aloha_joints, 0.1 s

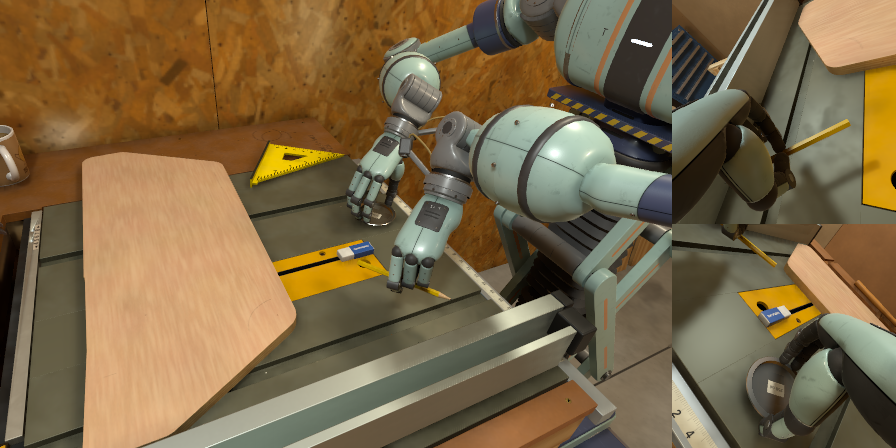R joints 30 56 -52 135 30 -68 44, 431 -166 19, 6 2 -100, 91 42 6, 65, tips 15 6 124, 21 86 126, 4 87 126, -12 80 122. L joints 84 18 -102 107 50 -101 126, 510 50 43, 0 0 -100, -81 -58 0, 0, tips 18 -42 104, 19 -59 107, 6 -45 63, -10 -43 56. Torso joints 441. Camera 823 417 488, -38 -71 -59, -90 43 6
[1.467, 0.321, -1.778, 1.872, 0.871, -1.764, 2.206, 0.00, 0.018, -0.042, 0.104, 0.019, -0.059, 0.107, 0.006, -0.045, 0.063, -0.010, -0.043, 0.056, 0.525, 0.981, -0.907, 2.356, 0.525, -1.194, 0.760, 0.68, 0.015, 0.006, 0.124, 0.021, 0.086, 0.126, 0.004, 0.087, 0.126, -0.012, 0.080, 0.122, 0.441]

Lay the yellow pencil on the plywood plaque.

[1.504, 0.266, -1.776, 1.735, 0.869, -1.639, 2.024, 0.00, 0.018, -0.044, 0.103, 0.019, -0.056, 0.106, 0.006, -0.044, 0.063, -0.010, -0.043, 0.056, 0.527, 0.981, -0.906, 2.356, 0.529, -1.196, 0.759, 0.52, 0.015, 0.027, 0.123, 0.021, 0.075, 0.125, 0.004, 0.077, 0.124, -0.012, 0.080, 0.122, 0.441]
